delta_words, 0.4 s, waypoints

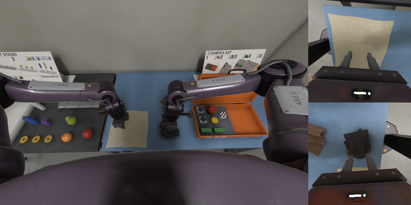R 82 613 224, 0 100 0, 4 0 -100, 38. L -180 629 241, -1 100 0, 0 0 100, 47. Base. Head -3 58. Camera 725, 0 85 52, 100 0 0

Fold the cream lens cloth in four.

R left 105 down 23 away 11 cw 1 open 4 L left 71 down 32 near 1 tipaway 0 B500500500 E500500
